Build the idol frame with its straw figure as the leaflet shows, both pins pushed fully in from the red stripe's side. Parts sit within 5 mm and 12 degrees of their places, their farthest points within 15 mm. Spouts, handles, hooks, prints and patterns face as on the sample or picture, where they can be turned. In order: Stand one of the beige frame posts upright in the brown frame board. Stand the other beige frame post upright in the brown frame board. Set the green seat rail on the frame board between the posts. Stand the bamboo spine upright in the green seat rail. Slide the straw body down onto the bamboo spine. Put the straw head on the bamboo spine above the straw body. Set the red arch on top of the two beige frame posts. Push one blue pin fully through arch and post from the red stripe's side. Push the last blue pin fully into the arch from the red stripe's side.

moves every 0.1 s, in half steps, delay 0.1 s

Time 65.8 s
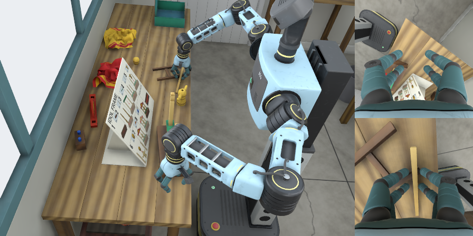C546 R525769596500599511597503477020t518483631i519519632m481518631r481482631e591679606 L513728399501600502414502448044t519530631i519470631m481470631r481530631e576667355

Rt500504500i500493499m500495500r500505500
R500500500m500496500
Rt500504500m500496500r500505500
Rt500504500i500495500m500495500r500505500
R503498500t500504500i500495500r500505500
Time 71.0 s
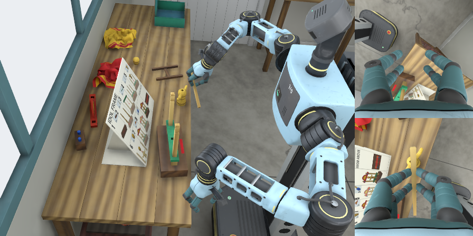C546 R535730534466590528591524533004t518490630i519510630m481510630r481490631e597681585 L536728382501600502415502448044t519530631i519470631m481470631r481530631e598666338

R484440352533438532500t500519490i500471481m500470481r500530480e380508414
R482440353535436534500i500471482e384476406
R480438357537434540500e394438400
R478440361539432546500e410400398
R473448373541434554500e429400395
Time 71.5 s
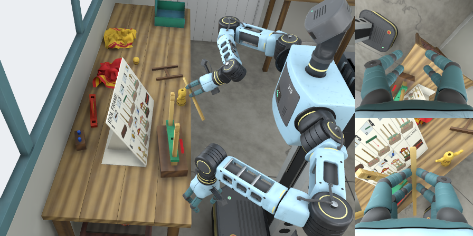C546 R530716501432569525557528577003t518490630i519510630m481510630r481491630e571680566 L536728382501600502415502448044t519530631i519470631m481470631r481530631e598667338

R470456386542436559500e449424408
R467470401540442563500e463452419
R463480412538446564500
R459494423536454564500
R458508431529462559500e480508437
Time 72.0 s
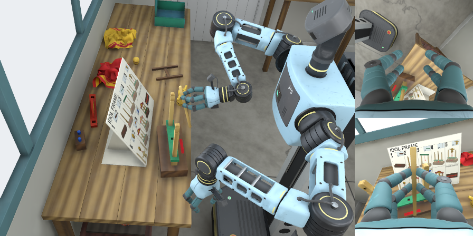C546 R522708477403525503506513599003t518490630i519510630m481510630r481491630e559664545 L536728382501600502415502448044t519530631i519470631m481470631r481530631e598667338

R462522446519474543500e484526448
R472532461510484525500
R481530479504492512500
R492522493
R497514500500500500500t501516493i500474485m500473484r500527484
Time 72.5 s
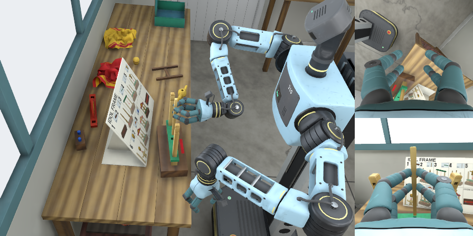C546 R514712466401499489489500599003t518490630i519510630m481510630r481491630e555668533 L536728382501600502415502448044t519530631i519470631m481470631r481530631e598667338

Rt501512495i500479489m500478488r500521488
R500504503
R503502503
R503502503r500522488
hold
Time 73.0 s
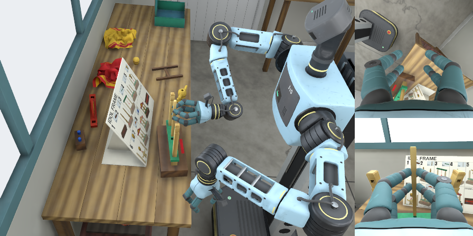C546 R514713466401500489489500599004t519490630i519510630m481510630r481490630e555669532 L536728382501600502415502448044t519530631i519470631m481470631r481530631e599667338

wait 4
R501498504
hold
hold
hold
R505506503498498501500
R507516505
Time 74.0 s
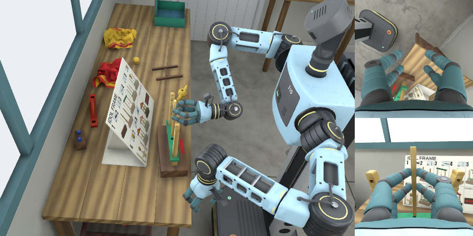C546 R514714466401500489489500599004t519490630i519510630m481510630r481490630e555669533 L536728382501600502415502448044t519530631i519470631m481470631r481530631e599667338

R507522505498498501500
R505522503498498501500
R504520502
R503518503
hold
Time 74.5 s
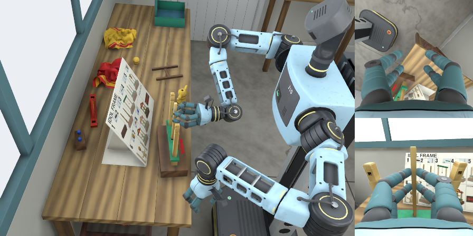C546 R515718466401499488488501599004t519490630i519510630m481510630r481490630e555672532 L536728382501600502415502448044t519530631i519470631m481470631r481530631e599667338

hold
hold
hold
R501520502
R501540502
R503556500e502550493
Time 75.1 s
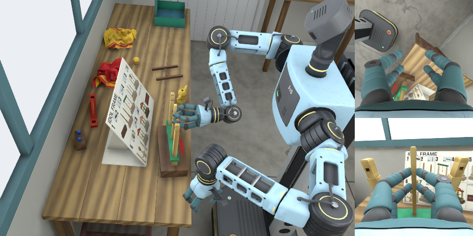C546 R515720467401499488488501599004t519490630i519510630m481510630r481490630e555673532 L536728382501600502415502448044t519530631i519470631m481470631r481530631e599667338

R503556500e506558501
R503546503e508554507
R503534503e508542507
R503528503e509538511
R503532500t499513494i500478488m500477487r500524486e508536504
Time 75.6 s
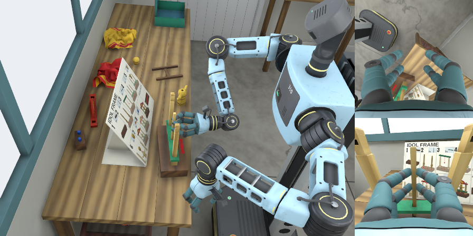C546 R515731467401499488488501599004t519490630i519510630m481510630r481490630e556684531 L536728382501600502415502448044t519530631i519470631m481470631r481530631e598666338

R503538503t499515493i500475485m500474485r500527484e511542507
R501540502t499517491i500472483m500471482r500529481e513544507
R500538503t500518491i500471482m500470481r500530480e512538506
R501532504
R503522503
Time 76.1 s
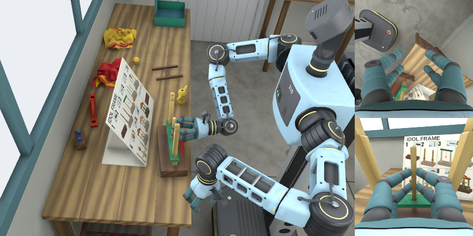C546 R515738466401498488488501599003t518490630i519510630m481510630r481491630e558692533 L536728382501600502415502448044t519530631i519470631m481470631r481530631e598666338

hold
R503504503
R501500502
R500500503
hold
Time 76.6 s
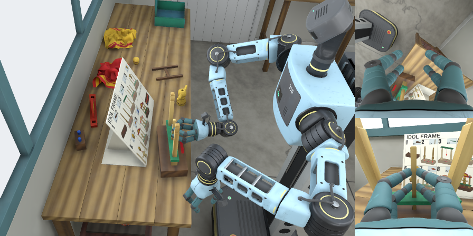C546 R515739466401498488488501599003t519490630i519510630m481510630r481491630e559694533 L536728382501600502415502448044t519530631i519470631m481470631r481530631e598666338

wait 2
R503502503t500509496i500484492m500484492r500516492
Rt501500500i500500501m500499500r500500499
Rt500498500i500502500m500502500r500498500
Rt500496500i500504500m500504500r500496500
R504500502t499490500i500511499m500511500r500489500
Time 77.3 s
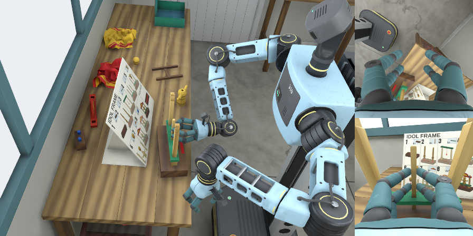C546 R515740467401499488488501599008t519488630i519512631m481512631r481488631e559694533 L536728382501600502415502448044t519530631i519470631m481470631r481530631e598666338

R507498502t500479500i500520499m500520500r500479500
R512498503t500484500i500517500m500517500r500483500
R523498507499502498500t500490500m500511500r500489500
R549500522491506495500e514526527
R568502540480512488500r500499500e531548552
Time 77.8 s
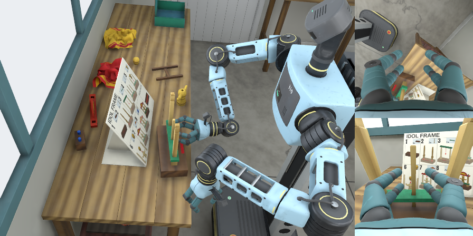C546 R517740467401500488488502599045t519469630i519530631m481530631r481469631e559694533 L536728382501600502415502448044t519530631i519470631m481470631r481530631e598666338

R563502565461524477500e543554573
R542500581447534468500e546540576
R522500588435544467500
R510500587429548469500
R502500586428550474500
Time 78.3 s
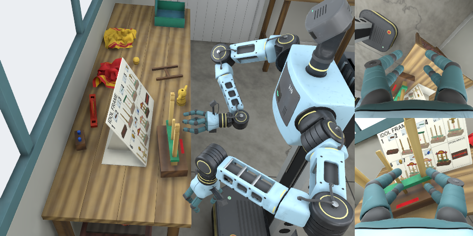C546 R527740482402519507514536592046t518469631i519531631m481531631r481469631e567702547 L536728382501600502415502448044t519530631i519470631m481470631r481530631e599666338

R500498587428552478500
R499498588428554481500
R499498588429556485500
R498498587429558488500
R495498583430558489500
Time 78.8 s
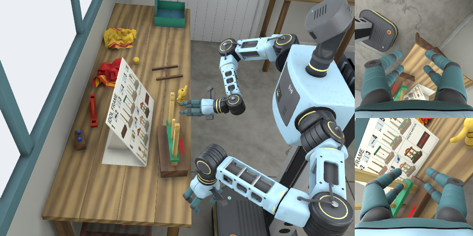C546 R527741502415545527552571547046t518469631i519531631m481531631r481469631e577705561 L536728382501600502415502448044t519530631i519470631m481470631r481530631e599667338

R494496582431560491500
R494496579434562491500e535476544
R495498573435564493500
R495498571438566493500
R497498567440568492500
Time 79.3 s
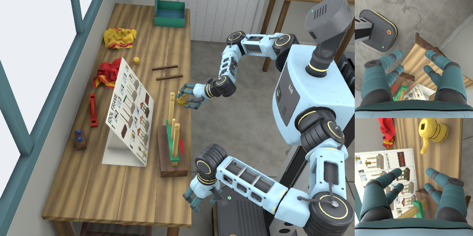C546 R526741519433567534564574480046t518469631i519531631m481531631r481469631e587701572 L536728382501600502415502448044t519530631i519470631m481470631r481530631e598667338

R497498564440568492500
R496500559441570491500
R495500555443572489500
R496502552446574487500
R498502548449574484500
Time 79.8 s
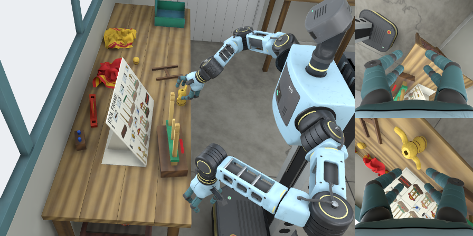C546 R525742532456585528541547422046t518469631i519531631m481531631r481469631e594697578 L536728382501600502415502448044t519530631i519470631m481470631r481530631e598667338

R498504545451574480500
R498504542454574478500
R500506538458572477500
R499508534463570476500
R499508531470560475500
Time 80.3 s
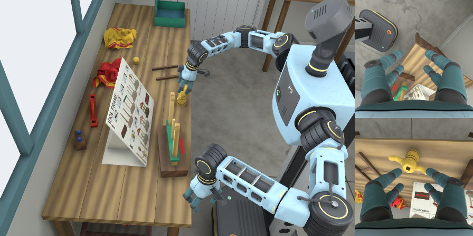C546 R525743541483598513492511401046t518469631i519531631m481531631r481469631e596696580 L536728382501600502415502448044t519530631i519470631m481470631r481530631e598667338

R500508526477550478500
R501508520485536484500
R503508516491524489500
R503506510495512494500
R502506506
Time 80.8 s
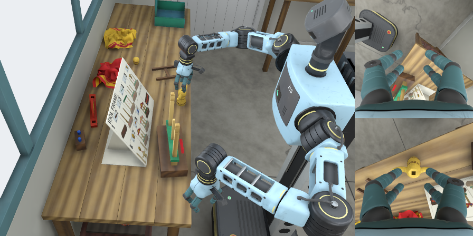C546 R525745546499600501462500407046t518469631i519531631m481531631r481469631e594697579 L536728382501600502415502448044t519530631i519470631m481470631r481530631e599667338

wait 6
R502498499
hold
hold
hold
R503506497t500504500i500496500m500495500r500505500
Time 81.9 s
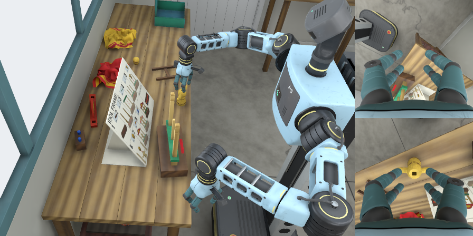C546 R525746546500600500462500408046t518469631i519531631m481531631r481469631e594697579 L536728382501600502415502448044t519530631i519470631m481470631r481530631e598667338

R503516497
R503536497500502500500t500504500i500496500
R503552497i500496500m500496500r500504500e502510496
R503556497t500510498i500485496m500485496r500515496
R502550499t500504500i500493499m500493499r500507499
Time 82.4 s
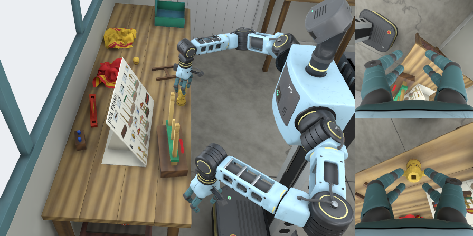C546 R525751546500600500461500408038t518473631i519527631m481526631r481474631e595699578 L536728382501600502415502448044t519530631i519470631m481470631r481530631e599667338

R502534499t500499501i500501501m500502501r500498501
R503520500i500507502m500508502r500492502
R503510500i500507502m500508502r500492502
Ri500503500m500504500r500496500
Ri500501500m500501500r500499500
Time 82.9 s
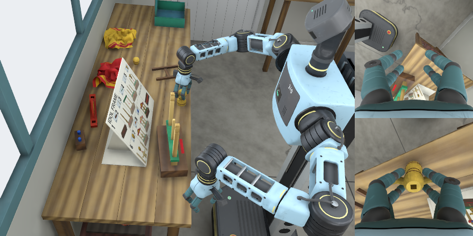C546 R525759546500600500461500408035t518474631i519525631m481525631r481475631e595701577 L536728382501600502415502448044t519530631i519470631m481470631r481530631e598666338

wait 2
Rt500505500i500495500m500495500r500505500
R503500500
Rt500505500i500495500m500495500r500505500
Rt500505500i500495500m500495500r500505500
R500498500t500505500i500495500m500495500r500505500
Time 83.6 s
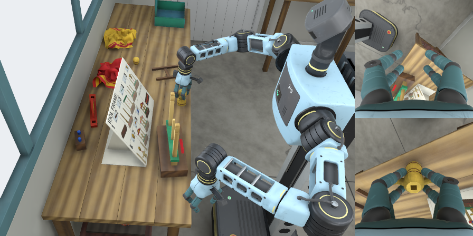C546 R525759546500600500461500408026t518479631i519522631m481522631r481478631e595701578 L536728382501600502415502448044t519530631i519470631m481470631r481530631e598666338

Rt500505500i500495500m500495500r500505500
Rt500501500i500499500m500499500r500505500
R503498500t500503499i500496499m500496499r500504499
Rt500509496i500486495m500486495r500512495
R503498500t500513495i500481493m500481493r500517493
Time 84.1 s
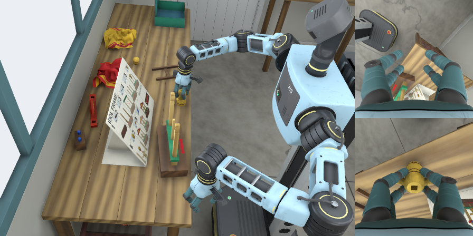C546 R525759546500600500461500408020t519482631i519519631m481519631r481483631e595701577 L536728382501600502415502448044t519530631i519470631m481470631r481530631e598666338

R503490500i500483493
R503478497t500510496r500514494
R509450492498504501500
R521426481497508503500
R540416460494520502500
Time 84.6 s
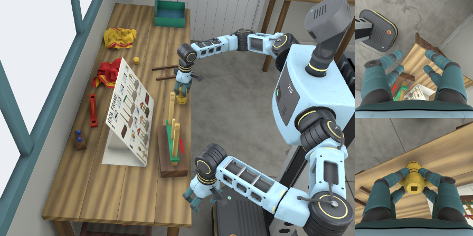C546 R526754545500600500460500409015t520485630i519516630m481516631r481485630e595700578 L536728382501600502415502448044t519530631i519470631m481470631r481530631e598666338

R557420437491530502500t499511496i500483493m500482492r500517493
R565430415488534502500t499513495i500481491m500480491r500519491
R563438403488534502500t499514494i500479490m500478489r500522490
R554448398490528500500
R543460404492522499500r500521490
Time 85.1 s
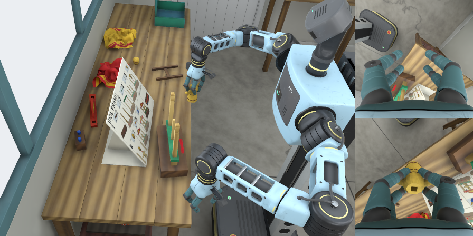C546 R537738529496600494441493420013t520486630i519515630m481515630r481485630e598696581 L536728382501600502415502448044t519530631i519470631m481470631r481530631e598666338

R531472427494514499500
R518484452496508498500
R510492477
R505498491499502498500
hold
